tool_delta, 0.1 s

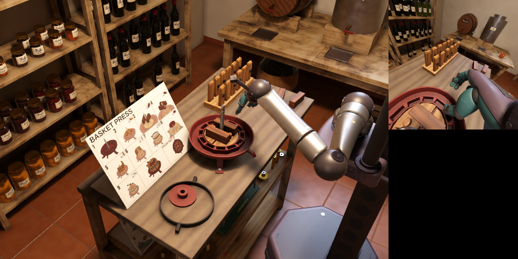R 188 955 1260, -36 92 15, 38 -1 92, 46, tips 15 17 124, 24 77 126, 7 77 125, -10 40 66, -22 40 59. Base. Camera 1119, 0 65 76, 100 0 0

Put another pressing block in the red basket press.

R480574489511499471501t500500500i500500500m500500500r500500499l500500500 B500500500
